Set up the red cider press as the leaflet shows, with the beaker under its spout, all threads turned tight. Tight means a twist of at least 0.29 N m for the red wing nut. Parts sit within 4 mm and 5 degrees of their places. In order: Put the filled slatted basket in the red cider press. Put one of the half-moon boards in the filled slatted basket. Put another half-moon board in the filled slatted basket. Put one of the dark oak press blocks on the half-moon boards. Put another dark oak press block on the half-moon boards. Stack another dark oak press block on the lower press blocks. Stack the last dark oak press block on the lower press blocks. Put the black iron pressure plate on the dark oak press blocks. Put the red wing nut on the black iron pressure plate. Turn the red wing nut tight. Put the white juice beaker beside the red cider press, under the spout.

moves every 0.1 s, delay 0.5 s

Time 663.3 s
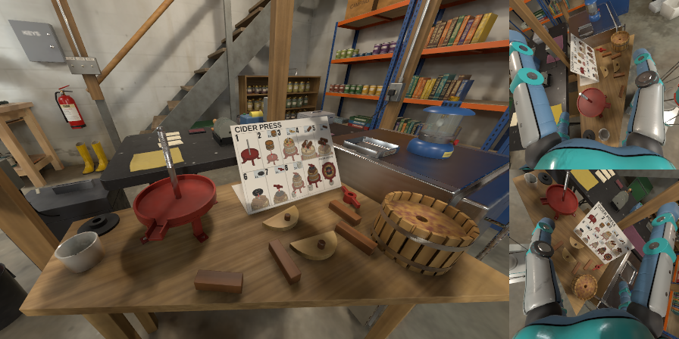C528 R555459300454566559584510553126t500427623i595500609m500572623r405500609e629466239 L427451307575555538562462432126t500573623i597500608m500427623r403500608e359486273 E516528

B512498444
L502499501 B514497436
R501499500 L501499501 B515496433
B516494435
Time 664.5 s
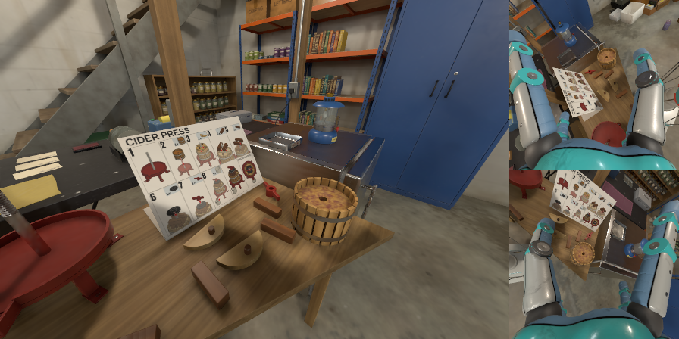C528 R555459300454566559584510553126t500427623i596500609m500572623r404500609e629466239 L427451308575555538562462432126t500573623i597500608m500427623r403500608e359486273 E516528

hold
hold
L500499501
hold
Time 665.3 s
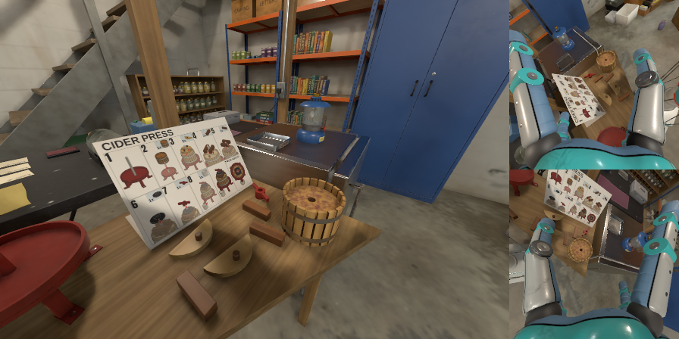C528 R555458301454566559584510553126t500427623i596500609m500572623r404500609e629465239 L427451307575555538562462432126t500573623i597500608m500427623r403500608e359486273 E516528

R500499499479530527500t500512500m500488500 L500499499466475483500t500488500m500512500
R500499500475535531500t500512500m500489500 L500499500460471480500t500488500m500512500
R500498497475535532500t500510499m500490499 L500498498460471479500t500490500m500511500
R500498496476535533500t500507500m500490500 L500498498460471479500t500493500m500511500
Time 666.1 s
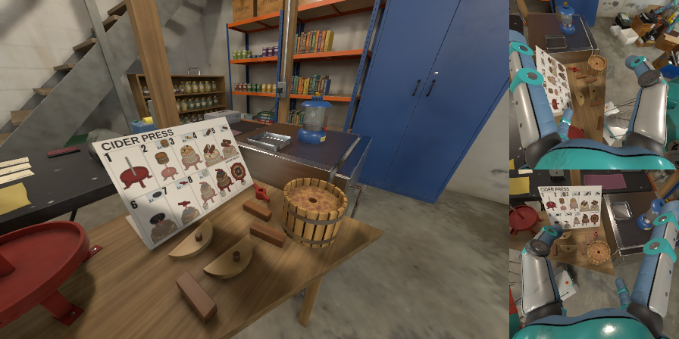C528 R555458300454566559582558498106t500441623i596500609m500560624r404500609e630465239 L427451307575554538561421492106t500559623i597500608m500440623r403500608e356483267 E516528

R500498498476535532500t500508500m500488500 L500499499460471479500t500492500m500512500
R500499499475535532500t500508500m500488500 L500499499459471480500t500492500m500512500
R500499500475535532500t500508500m500488500 L499499499459471480500t500492500m500512500
R499498500475535532500t500509500m500487500 L499499499460471480500t500492500m500513500
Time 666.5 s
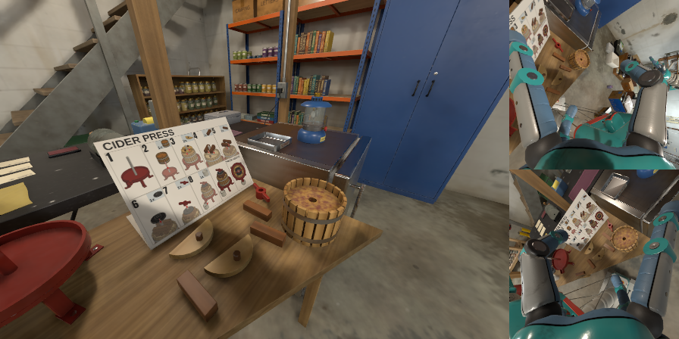C528 R555459300454566559530574440086t500448623i596500609m500547623r404500609e630463237 L427451307575555538524425562087t500553624i597500608m500453623r403500608e353480262 E516528

R499499499475536533500t500512500m500487500 L500499499460470480500t500488500m500513500
R499499499475536532500t500512500m500494500 L499499498460470480500t500487499m500506499
R500499500475535532500t500512500m500494500 L500498498460471479500t500487499m500506499
R500498500476535532500t500512500 L500499499460471479500t500489499m500502499e498491489
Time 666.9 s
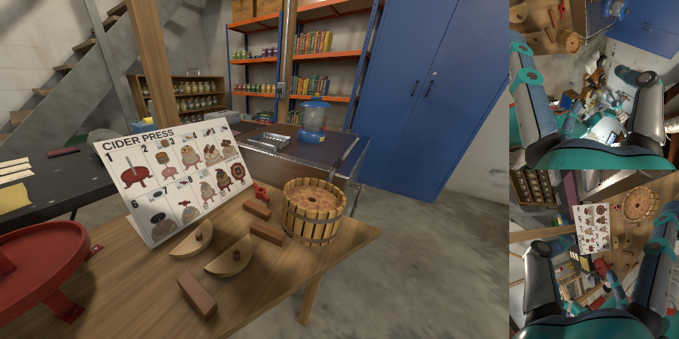C528 R555458300454566559459544420063t500457623i596500609m500534624r404500609e630462236 L427451307575555537471477593063t500543624i597500608m500467624r403500608e352477257 E516528

R499499499477533530500t500506498i500500499m500488496r500500499 L500499500462473480500t500495498i499500501m500511496r501500501
R494499498484519521500t500503500m500499500 L503495499475485485500t500498500m500502500
R489499498491504513500t500502500i501500499m500501500r499500499 L506491498489498490500t500497499m500504498
R483500498494496511500i502500498r498500498 L509488498495505490500t500489496i498500502m500513494r502500502
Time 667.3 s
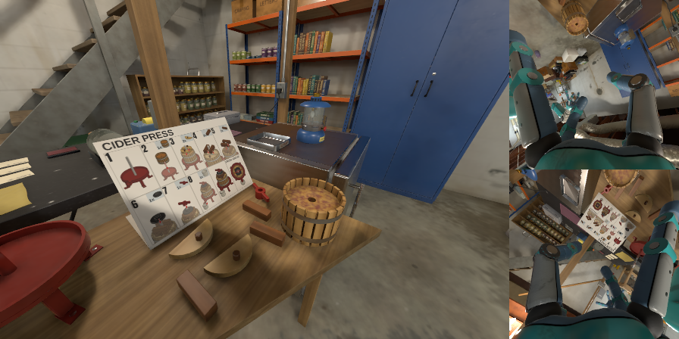C528 R555459301454566559414485451039t500471623i596500609m500523624r404500609e631461236 L427451307575555538436542564038t500529623i597500608m500477623r403500608e351474253 E516528

R478501497494494512500i502500498r498500498 L513484497496507487500t500497501i500500499m500497502r500500499
R475500496493493513500t500501500i503500497r497500497 L515482495495507485500t500497499i499500500m500505498r501500500
R475499496492493515500r498500498 L515481495495508484500t500504503i501500499m500491504r499500499
R476499496491494516500i503500497r498500498 L515481496495508484500i503500497r497500497
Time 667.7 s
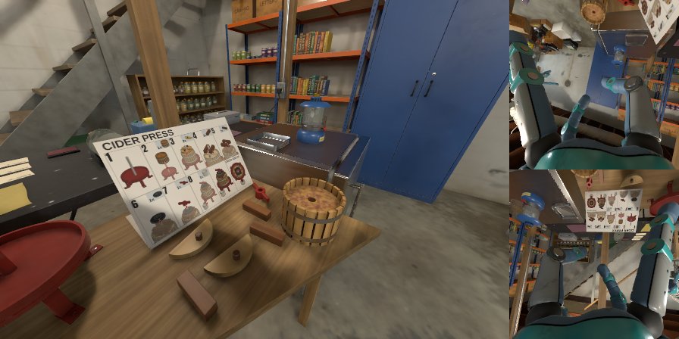C528 R552458300450565557416448485027t500478623i593500611m500518623r407500611e630461236 L428449307578552535439575526027t500523622i596500609m500482622r404500609e350471251 E516528

R477498497491495515500 L516481496494508484500i503500497r497500497
R479496498492496515500r498500498 L515482497494508484500i503500497r497500497
R482496498492496514500r498500498 L514482498494508485500
R484496499491497514500r496500496 L513482500492507485500
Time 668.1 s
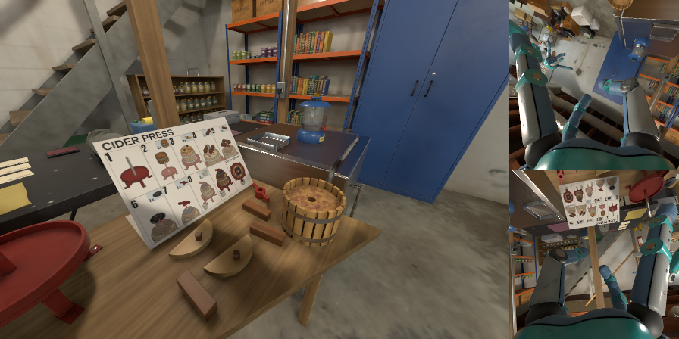C528 R541459298432559544430431485027t500480623i593500611m500520623r407500611e628466242 L435442305591535522460588525018t500518621i593500612m500486620r407500612e351471253 E516528

R485494500491498514500 L512483502491507485500
R485494501491499514500 L510484504491506485500
R486494502491499514500 L509484506490506485500
R488494503491500513500 L508484507489506486500
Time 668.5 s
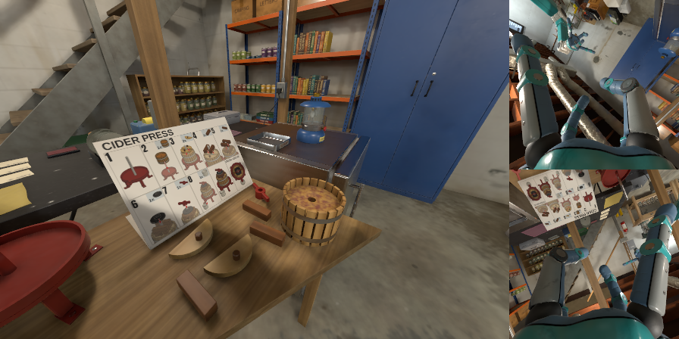C528 R531457297416545531451413492027t500480623i592500612m500520623r409500613e625473247 L443432303599511506488597519027t500521623i593500612m500480623r407500612e352470257 E516528

R490494504491500513500 L507485509489505487500
R491494505491501513500 L507486511488504487500
R491494507490502513500 L507488513487504487500
R492494508490502513500 L508489514487504488500
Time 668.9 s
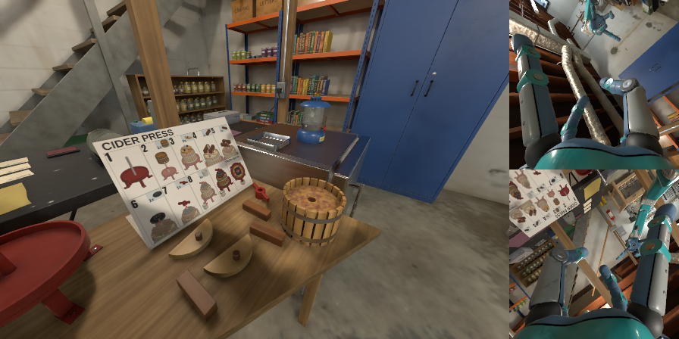C528 R525455298409532525468405503027t500480623i592500612m500520623r408500612e621479250 L447426305600491497509599506027t500521623i593500612m500480623r407500612e353468261 E516528

R494495509490502512500e498503501 L508490516486504488500
R495496510490503512500e501497499 L508492518485504488500
R495496511490503512500e505492497 L508494520485504489500
R496497512490503512500e505490497 L509496521485503491500
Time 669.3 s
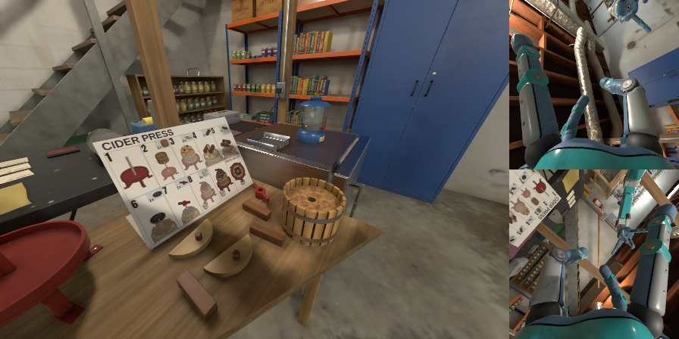C528 R521452301404516523487402517027t500480623i592500612m500520623r408500612e619485252 L450419310595471493528595486027t500521623i593500612m500480623r407500612e356467266 E516528

R498498513489504511500e505491497 L511497522484503491500
R499499514489505511500e502492499 L512500523484503491500
R499500515489506511500e502493499 L514503525484502492500
R500501516489506510500e501493500 L515505525483502494500
